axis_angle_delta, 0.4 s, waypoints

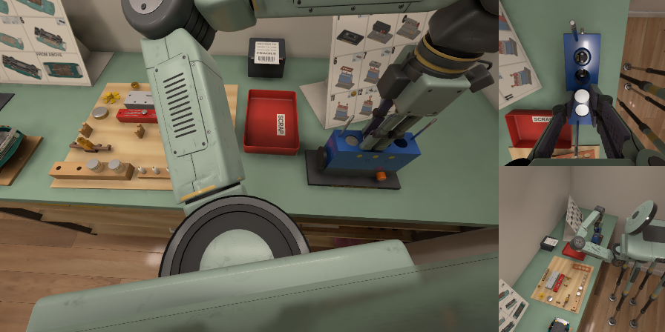R 419 -281 146, 0 -1 -100, -98 20 0, 25. Base. Head -8 61. Camera 221 -9 449, 48 -7 -88, -15 -99 0

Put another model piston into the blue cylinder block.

gripper: 3.4
base: 0.0 0.0 0.0
